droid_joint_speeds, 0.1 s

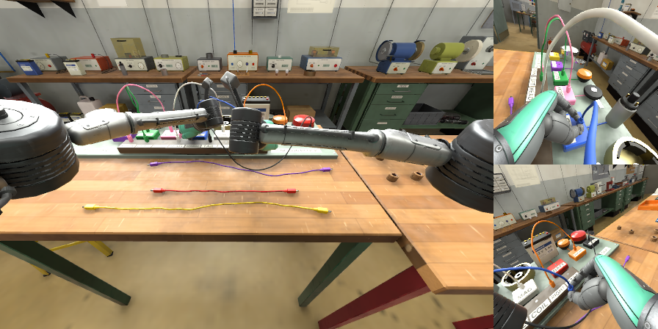R joints 104 25 -89 106 34 -96 154, 612 -11 971, 64 37 -68, 50 -87 0, 2, tips 12 32 125, 16 54 126, 7 44 67, -10 41 60, -22 41 54. L joints 110 18 -111 62 48 -79 160, 772 196 919, 74 -2 -68, -1 -100 2, 0, tips 15 -36 124, 16 -56 125, 6 -45 63, -10 -43 56, -22 -42 51. Torso joints 170. Base. Head 0 27. Camera 186 -1 1222, 77 0 -64, 0 -100 0

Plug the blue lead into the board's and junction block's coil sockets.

[0.01, 0.01, 0.00, 0.03, 0.00, -0.02, 0.01, 1.00, 0.000, 0.000, 0.000, 0.000, 0.000, 0.000, 0.000, 0.000, 0.000, 0.000, 0.000, 0.000, 0.000, 0.000, 0.000, 0.16, 0.06, -0.05, 0.16, 0.10, -0.07, 0.01, 1.00, 0.000, 0.070, 0.040, -0.010, -0.070, 0.040, 0.000, 0.000, 0.000, 0.000, 0.000, 0.000, 0.000, 0.000, 0.000, 0.000, 0.000, 0.000, 0.00, 0.00, 0.00]
